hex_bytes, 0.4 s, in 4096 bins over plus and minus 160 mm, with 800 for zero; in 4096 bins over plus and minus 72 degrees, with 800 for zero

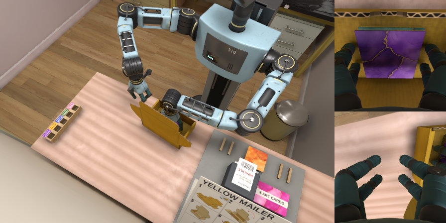R -130 806 518, 0 100 0, 79 0 -62, 28, tips 19 -22 131, 19 22 131, -19 22 131, -19 -22 131. L 10 885 404, -3 100 -4, 82 0 -58, 108, tips 19 62 132, 19 -62 132, -19 -62 132, -19 61 132. Base. Camera 911, 0 88 48, 100 0 0

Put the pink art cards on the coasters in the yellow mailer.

800800800800800800C0480080080080080080080080080080080080080D85D5A180080080007F8007F28008008097F3800800800800800800800800800
